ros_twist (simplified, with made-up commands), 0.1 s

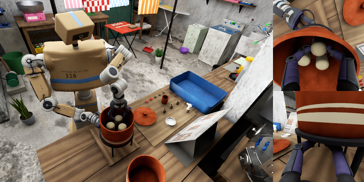R 486 167 110, 69 71 12, 72 -70 1, 0, tips 0 -7 146, 0 7 145. L 499 184 223, 0 0 -100, 6 100 0, 42, tips 0 30 146, 0 -29 146. Base. Camera 1032 54 907, -70 30 -65, 32 94 9

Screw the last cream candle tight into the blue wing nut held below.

right_twist: {linear: {x: 0.000, y: 0.000, z: 0.000}, angular: {x: 0.00, y: 0.00, z: 0.00}}
right_gripper: {position: 0.000}
right_thumb: {thumb_x: 0.000, thumb_y: 0.000, thumb_z: 0.000}
right_index: {index_x: 0.000, index_y: 0.000, index_z: 0.000}
left_twist: {linear: {x: -0.001, y: 0.002, z: -0.004}, angular: {x: 0.00, y: 0.00, z: -2.03}}
left_gripper: {position: 0.026}
left_thumb: {thumb_x: 0.000, thumb_y: 0.032, thumb_z: 0.018}
left_index: {index_x: 0.000, index_y: -0.046, index_z: 0.028}
cmd_vel: {linear: {x: 0.000, y: 0.000}, angular: {z: 0.00}}
